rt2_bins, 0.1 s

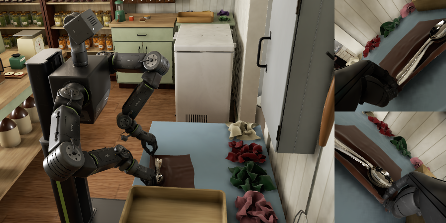R 366 -235 774, 11 2 -99, 98 14 11, 0, tips 14 39 102, 21 46 105, 2 41 103, -8 36 47, -18 35 43. L 336 -29 793, 10 1 -99, -99 -5 -10, 0, tips 16 -37 102, 21 -47 105, 7 -43 103, -9 -36 47, -18 -35 43. Base. Camera 596 -1253 1675, -13 87 -47, 99 13 -3

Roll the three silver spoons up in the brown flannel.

0 129 128 130 128 126 128 255 128 128 128 128 128 128 128 128 128 128 128 128 128 128 128 129 128 130 128 128 128 255 128 128 128 128 128 128 128 128 128 128 128 128 128 128 128 128 128 128
